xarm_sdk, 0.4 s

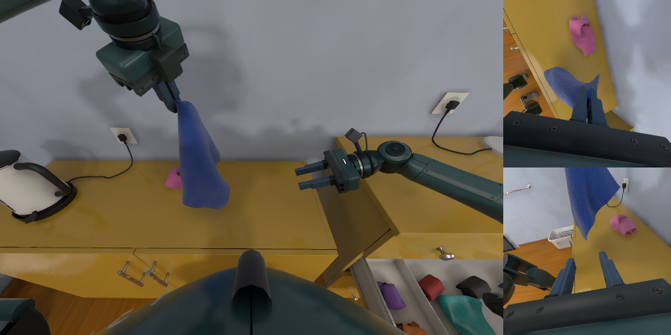R 420 -135 470, 1 93 -36, 100 -1 1, 40. L 443 154 662, 40 4 -92, 80 -50 32, 4. Base. Head 0 43. Camera 112 -1 798, 73 0 -68, 0 -100 0
right.set_servo_cartesian([419.7, -134.5, 470.4, 178.7, -69.1, 90.6])
right.set_gripper_position(309)
left.set_servo_cartesian([443.5, 154.2, 662.3, 160.5, -13.5, 62.6])
left.set_gripper_position(30)
base.move(0.0, 0.0, 0.0)
head.move(-0.1, 43.1)

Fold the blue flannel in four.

right.set_servo_cartesian([420.1, -134.5, 471.5, 178.7, -69.6, 90.7])
left.set_servo_cartesian([444.0, 151.2, 663.2, 159.7, -13.2, 62.6])
left.set_gripper_position(0)
base.move(0.1, 0.0, 0.0)
head.move(0.0, 43.1)
